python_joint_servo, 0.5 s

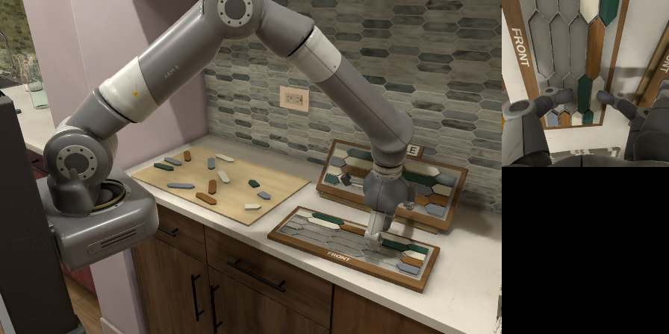R joints 28 46 -7 89 3 49 -74, 605 -325 39, 12 4 -99, 95 30 12, 37, tips 0 -32 158, 30 124 157, 0 29 160, -30 124 157. Torso joints 848. Base. Camera -142 -779 620, 56 71 -43, 78 -63 -3
arm.servo_j([0.496, 0.800, -0.117, 1.552, 0.045, 0.853, -1.295])
arm.gripper.move(0.037)
arm.move_thumb(0.000, -0.032, 0.158)
arm.move_index(0.030, 0.124, 0.157)
arm.move_middle(0.000, 0.029, 0.160)
arm.move_ring(-0.030, 0.124, 0.157)
torso.move(0.848)
base.move(0.000, 0.000, 0.000)

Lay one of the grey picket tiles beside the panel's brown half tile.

arm.servo_j([0.344, 0.603, -0.094, 1.891, 0.057, 0.683, -1.176])
arm.move_index(0.030, 0.125, 0.157)
arm.move_ring(-0.030, 0.124, 0.158)
